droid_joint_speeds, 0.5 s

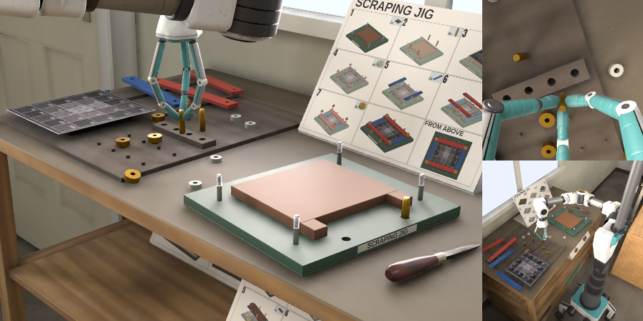R joints 80 15 -81 84 -102 94 23, 509 66 71, 0 0 -100, -71 -71 0, 7, tips 0 -10 199, 9 5 199, -8 5 199. Torso joints 371. Base. Camera -222 -1118 508, 55 75 -36, 81 -59 0

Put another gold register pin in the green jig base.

[0.07, 0.45, 0.10, 0.34, 0.13, 0.11, -0.11, 1.00, 0.000, 0.003, 0.000, -0.003, -0.001, -0.001, 0.003, -0.002, -0.001, 0.000, 0.000, 0.000, 0.000]
